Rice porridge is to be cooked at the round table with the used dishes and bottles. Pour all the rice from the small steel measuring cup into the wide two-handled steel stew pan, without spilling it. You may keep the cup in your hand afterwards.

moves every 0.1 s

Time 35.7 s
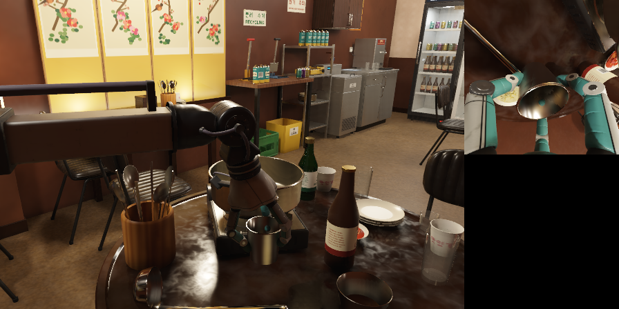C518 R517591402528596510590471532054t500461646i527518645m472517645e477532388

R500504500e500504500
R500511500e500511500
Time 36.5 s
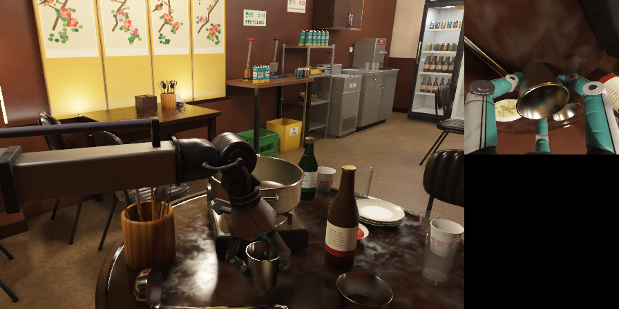C518 R517607402527596510590472532054t500461646i527518645m472517645e477547388

R500527500e500522500
R499525500e499522499
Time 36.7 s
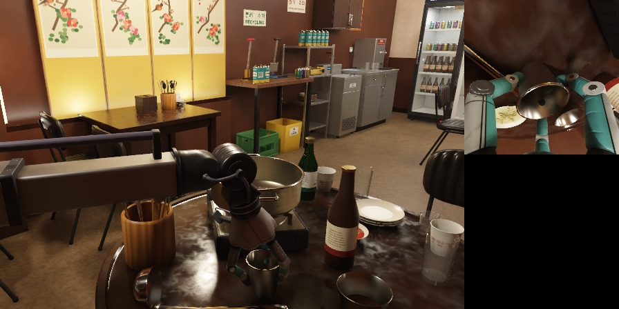C518 R517612402527596510590472532054t500461646i527518645m472517645e477552388

R499520500e496521498
R500511500e497512499
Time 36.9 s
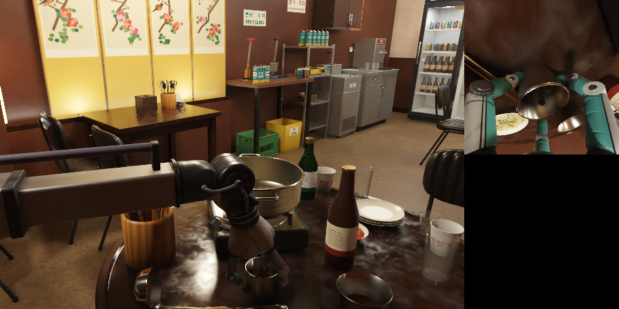C518 R517616402528596510590471532054t500461646i527518645m472517645e477556388

hold
hold
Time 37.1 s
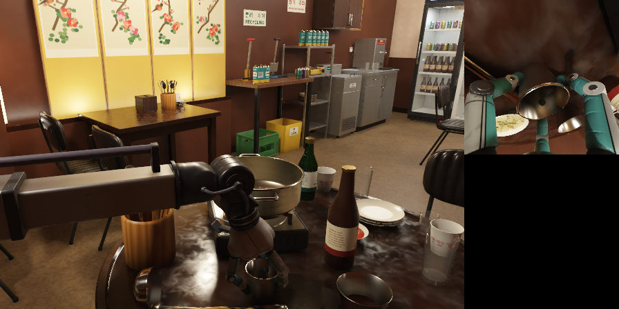C518 R517616402528596510590471532054t500461646i527518645m472517645e477557388

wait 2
Rt500529490i470480484m531481484
Rt500514497i485490495m515491495
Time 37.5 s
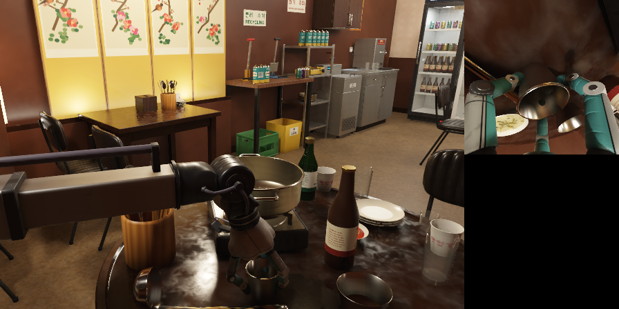C518 R517616402528596510590471532054t500461646i528518645m472518645e477557388

Rt500499500i499500500m500500501
Ri500501500
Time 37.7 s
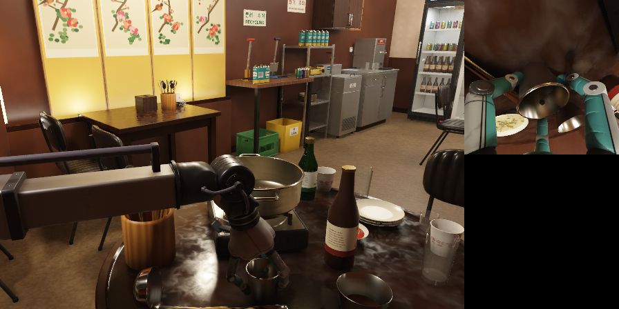C518 R517616402528596510590471532057t500459646i529519646m471518646e477557388

Rm500500499
Rt500500499i500500499m500500499
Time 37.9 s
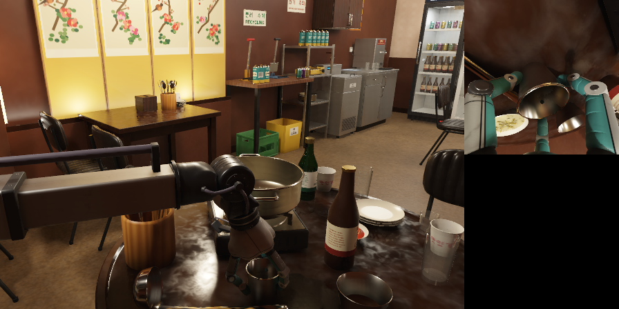C518 R517616402528596510590471532059t500458646i529520646m470519646e477557388

Rt500499500i501500500m499500499
Rt500495500i506502500m495503500
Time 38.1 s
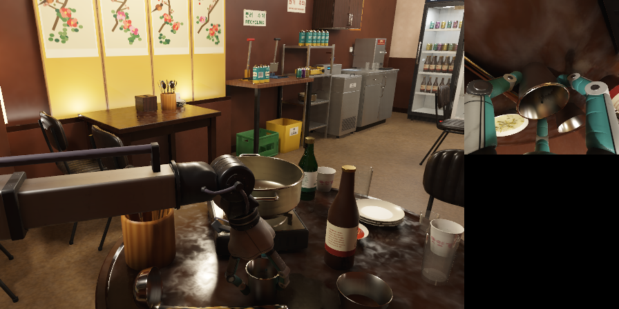C518 R517616402528596510590471532060t500457646i530520645m470519645e477557388

Rt500490501i513505501m488506501
Rt500489500i514506501m486507501
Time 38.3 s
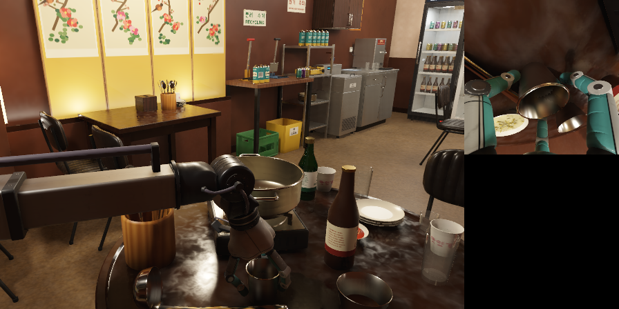C518 R517616402528596510590471532074t500451647i537523646m463523646e477557388

Rt500490500i512506501m488506501
Rt500496500
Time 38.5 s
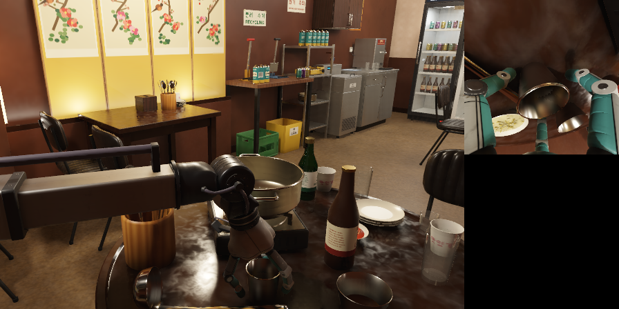C518 R517616402528596510590471532089t500445646i544526647m456526647e477557388

hold
Rt500501500
Ri501500500
Rm499500500
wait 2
R500499499
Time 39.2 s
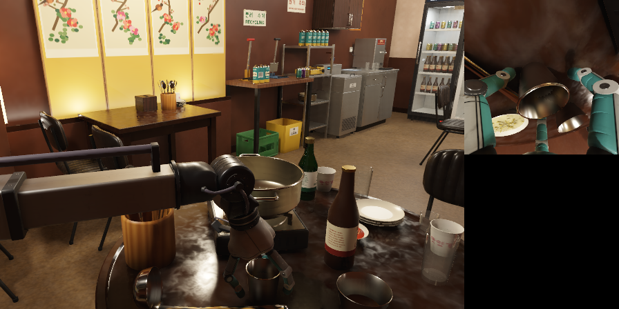C518 R517616402528596510590471532092t500446646i546527647m453527647e477557388

R500495499e499495499
R500487500e499487500
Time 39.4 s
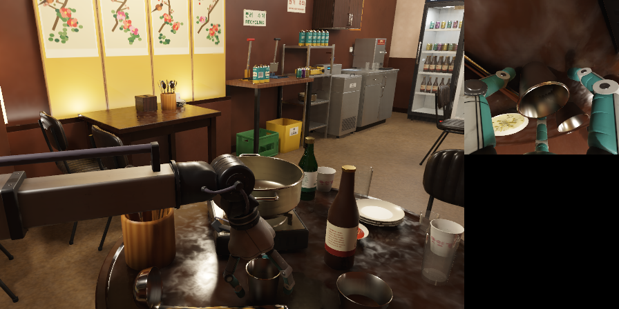C518 R517615402528596510590471532092t500446646i546527647m453527647e477556388

R500479500e498481500
R499473500e497478499
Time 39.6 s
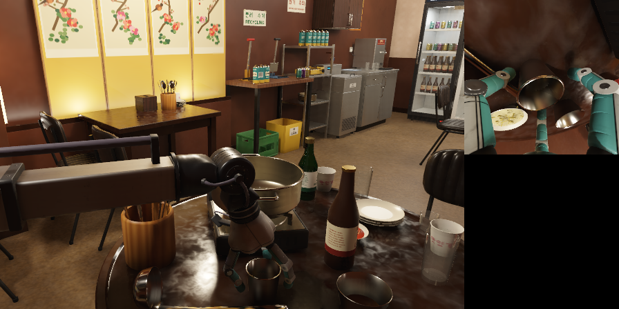C518 R517611402528596510590470532092t500446646i546527647m453527647e477552388

R500470500e496477498
R500471500e497478499
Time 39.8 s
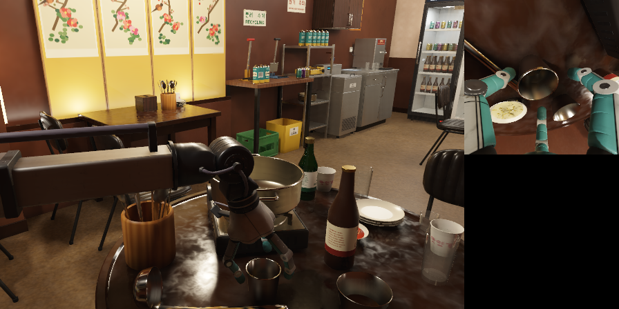C518 R517606402529595510590469532092t500446646i546527647m453527647e476547388

R500472500e498478499
R500472500e499478500
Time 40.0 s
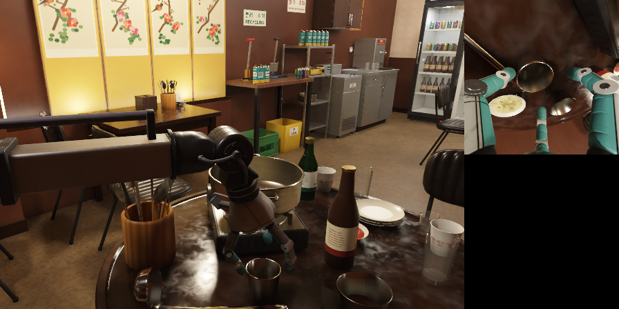C518 R517601402529595511590469532092t500446646i546527647m453527647e476542388

R500472500e499478500
R500475500e500478500
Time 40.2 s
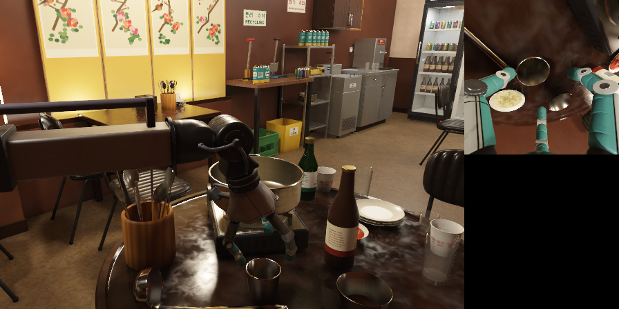C518 R518596402529595511590469532092t500446646i546527647m453527647e476537388

R499482500e502481501
R500491500
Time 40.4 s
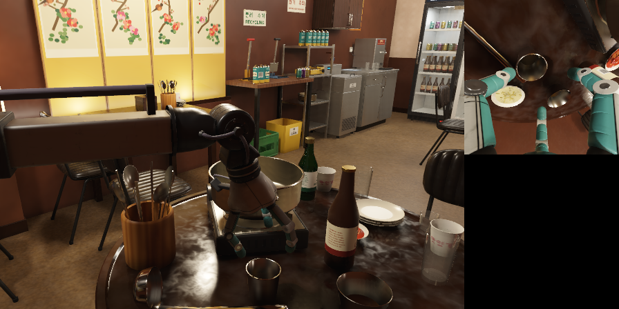C518 R517591402528595510590470532092t500446646i546527647m453527647e477533388

hold
hold
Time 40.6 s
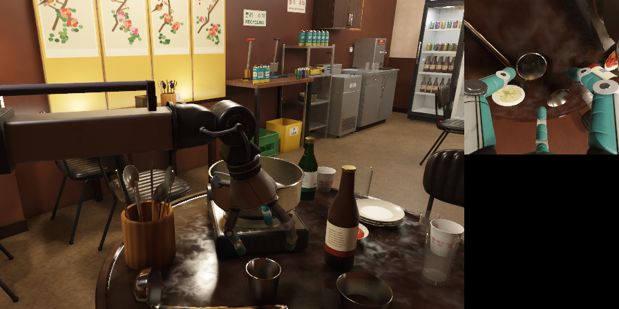C518 R517591402528596510590471532092t500446646i546527647m453527647e477532388

hold
hold
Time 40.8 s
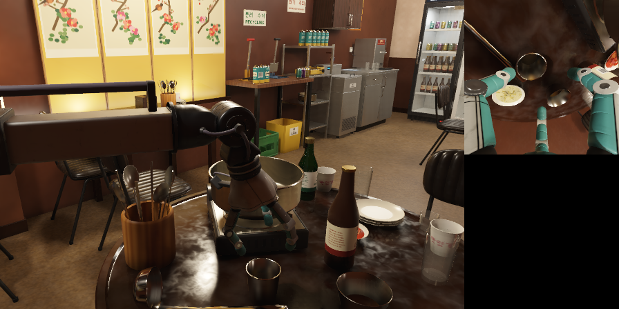C518 R517591402528596510590471532092t500446646i546527647m453527647e477532388

hold
hold
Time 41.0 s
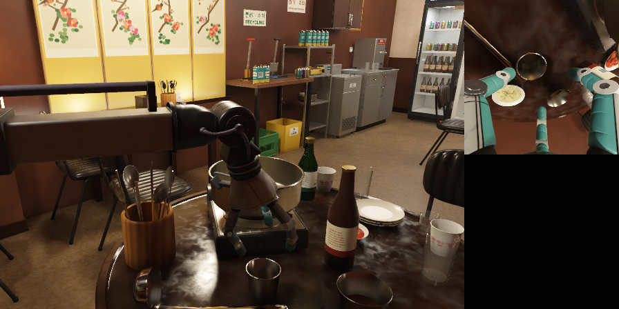C518 R517591402528596510590471532092t500446646i546527647m453527647e477532388

hold
hold
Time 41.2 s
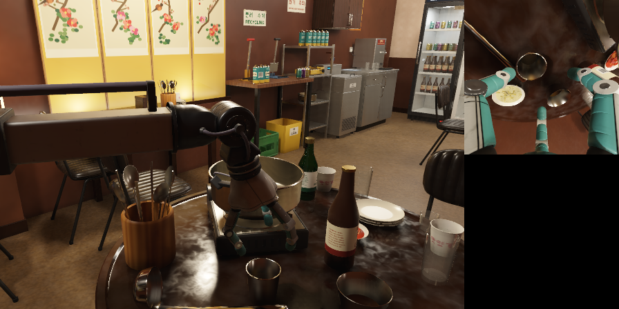C518 R517591402528596510590471532092t500446646i546527647m453527647e477532388

hold
hold
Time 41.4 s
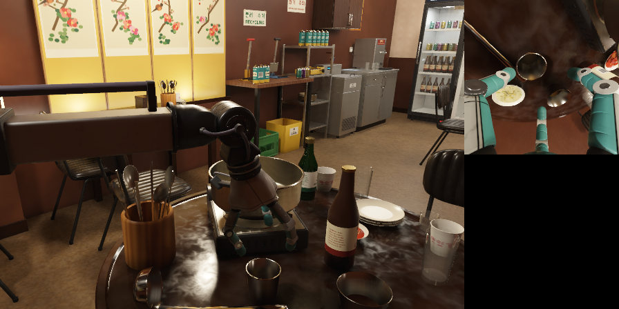C518 R517591402528596510590471532092t500446646i546527647m453527647e477532388

done
